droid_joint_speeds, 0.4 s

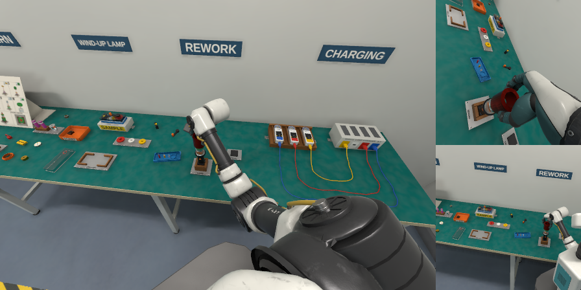R joints 25 10 98 13 -87 -4, 551 -277 210, -1 0 -100, 99 10 -1, 43, tips 15 17 124, 24 76 125, 6 75 125, -10 43 56, -22 42 51. Torso joints 457. Base. Head -34 47. Camera 58 -48 758, 56 -37 -74, -55 -83 0

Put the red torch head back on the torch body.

[-0.05, -0.01, -0.06, -0.01, 0.11, -0.02, 0.70, 0.000, 0.000, 0.000, 0.000, 0.000, 0.000, 0.000, 0.000, 0.000, 0.000, 0.000, 0.000, 0.000, 0.000, 0.000, 0.000, 0.000, 0.000, 0.000, 0.00, 0.00]
